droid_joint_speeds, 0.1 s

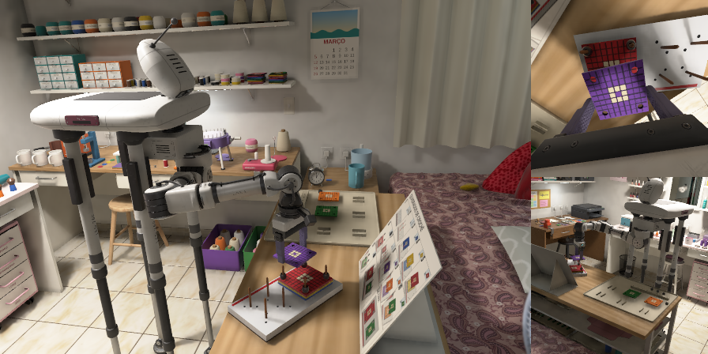R joints 83 98 -80 101 101 -97 45, 668 -256 125, 0 2 -100, -42 -91 -2, 90. Torso joints 555. Base. Camera 923 -1232 723, -30 89 -34, 95 30 -5

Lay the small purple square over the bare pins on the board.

[0.30, -0.09, 0.01, -0.23, -0.14, -0.08, -0.36, 0.23, 0.001, 0.000, 0.000, 0.00]
